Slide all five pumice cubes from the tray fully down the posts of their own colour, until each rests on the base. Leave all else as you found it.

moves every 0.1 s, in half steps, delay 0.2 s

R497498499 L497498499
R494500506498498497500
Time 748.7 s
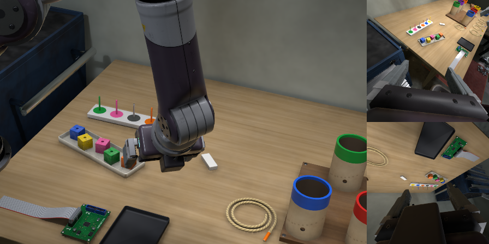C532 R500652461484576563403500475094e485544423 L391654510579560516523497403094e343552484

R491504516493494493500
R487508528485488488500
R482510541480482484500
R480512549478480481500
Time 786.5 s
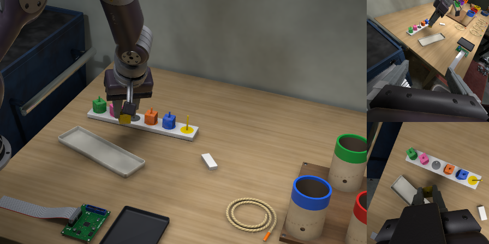C532 R482676536490591541598501522024e466565480 L391654510578560516523497403094e343552484

R579492525502536499500
R579496525502536499500
R579498525502536499500
R575502522501534497500
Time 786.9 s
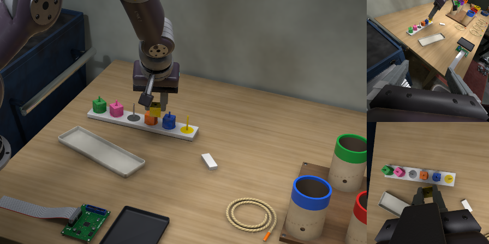C532 R499674541502591542600500495024e471567480 L391654510578560516523497403094e343552483

R562502517501528497500
R541500511502520499500
R522498507500512500500
hold
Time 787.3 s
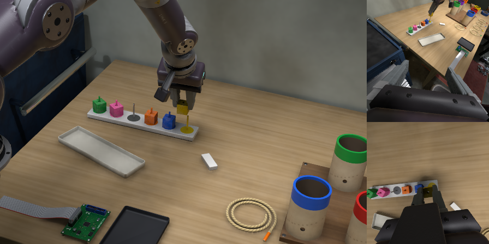C532 R514675546512591540596500472024e476574482 L391654510578560516523497403094e343552483

hold
R498498497
hold
hold
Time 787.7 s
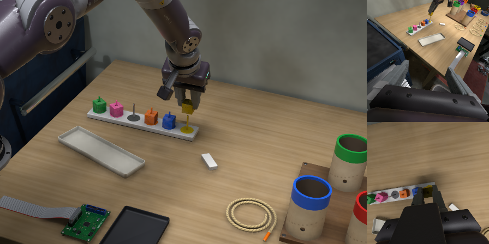C532 R516675546513591539595500469024e477575482 L391654510578560516523497403094e343552483

hold
R498502497497500499500
R497508495496500501500
R497510495497500499500
R496512498
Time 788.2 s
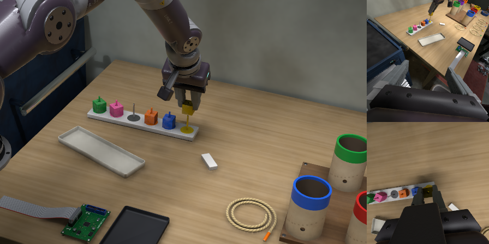C532 R516675546513591538595500469024e477576482 L391654510578560516523497403094e343552483

R496514498
R498518497
R499522498
R499526498
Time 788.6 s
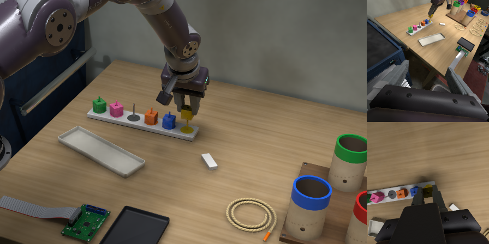C532 R516679546513592537595499469024e477578483 L391654510578560516523497403094e343552483

R499526498
R499524498
R497516499
R496510498
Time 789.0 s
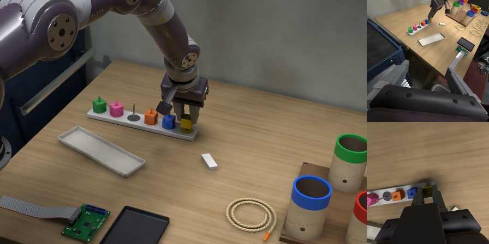C532 R516685546513592537595499469024e478583484 L391654510578560516523497403094e343552483

R498504497
hold
hold
R499500498500500500510
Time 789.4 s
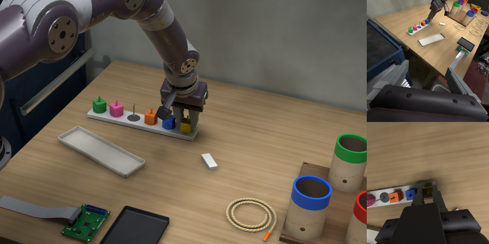C532 R516687546513592538595499469024e478585484 L391654510578560516523497403094e343552483

R499500498500500500507
R499498498
hold
R498494497
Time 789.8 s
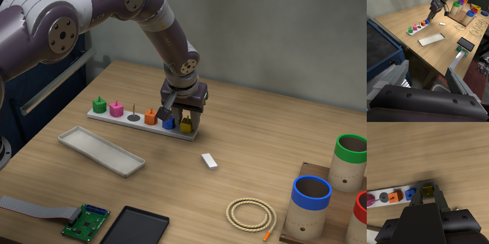C532 R516688546513592538595499469031e478586484 L391654510578560516523497403094e343552483

R497486495
R493476490
R488456479
R482438469500500500528
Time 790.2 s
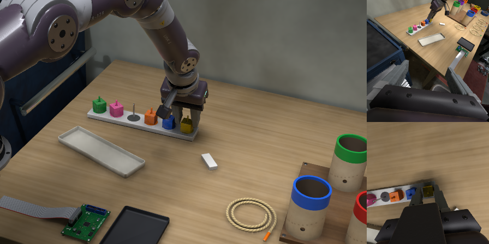C532 R516686545513592538595499469031e478584484 L391654510578560516523497403094e343552483

R470428455
R461428444
R459436446
R462448451
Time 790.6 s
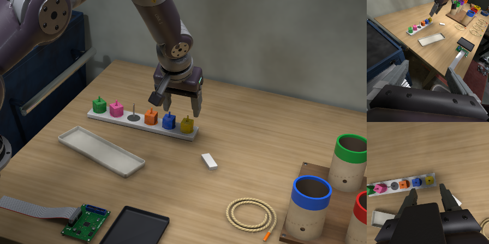C532 R511673538514591538595499469059e475570480 L391654510578560516522497403094e343552484

R470464462
R482478476
R491490487
hold
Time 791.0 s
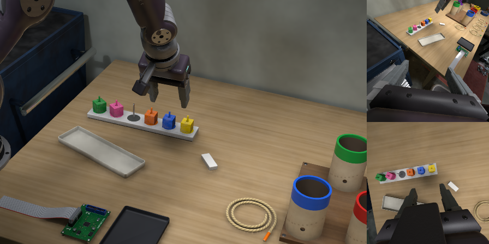C532 R504663529514591538595499469059e470556473 L391654510579560516522497403094e343552484

hold
hold
hold
hold
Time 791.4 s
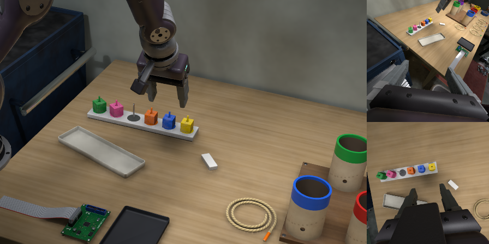C532 R504662528513592538595499469059e470554472 L391654510578560516523497403094e343552484

hold
hold
hold
hold
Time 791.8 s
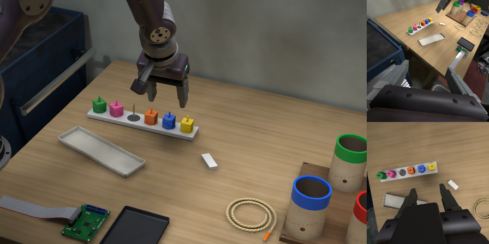C532 R504662528513592538595499469059e470554472 L391654510578560516523497403094e343552484

hold
hold
hold
hold
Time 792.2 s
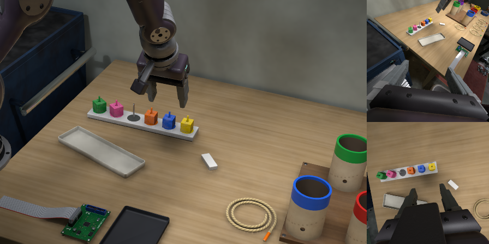C532 R504662528513592538595499469059e470554472 L391654510578560516523497403094e343552484

done
